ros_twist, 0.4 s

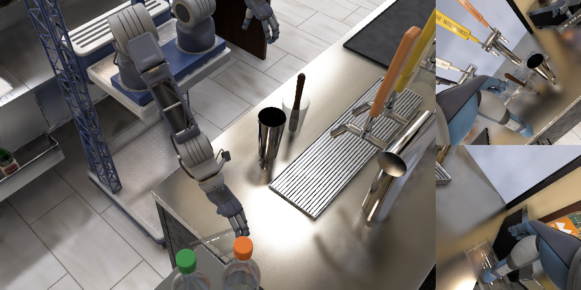R 826 -351 111, 16 -9 -98, 98 -10 16, 81, tips 12 -11 103, 18 89 104, 3 90 105, -11 90 102. L 532 82 316, 0 0 -100, -100 0 0, 81, tips 13 10 103, 18 -89 104, 3 -89 105, -11 -90 102. Camera 1178 -746 1059, -45 45 -77, 72 69 -2

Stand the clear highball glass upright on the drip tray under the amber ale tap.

right_twist: {linear: {x: 0.001, y: -0.031, z: -0.025}, angular: {x: 0.39, y: 0.25, z: -0.33}}
right_gripper: {position: 0.081}
right_thumb: {thumb_x: 0.000, thumb_y: 0.000, thumb_z: 0.000}
right_index: {index_x: 0.000, index_y: 0.000, index_z: 0.000}
right_middle: {middle_x: 0.000, middle_y: 0.000, middle_z: 0.000}
right_ring: {ring_x: 0.000, ring_y: 0.000, ring_z: 0.000}
left_twist: {linear: {x: 0.000, y: 0.000, z: 0.000}, angular: {x: 0.00, y: 0.00, z: 0.00}}
left_gripper: {position: 0.081}
left_thumb: {thumb_x: 0.000, thumb_y: 0.000, thumb_z: 0.000}
left_index: {index_x: 0.000, index_y: 0.000, index_z: 0.000}
left_middle: {middle_x: 0.000, middle_y: 0.000, middle_z: 0.000}
left_ring: {ring_x: 0.000, ring_y: 0.000, ring_z: 0.000}
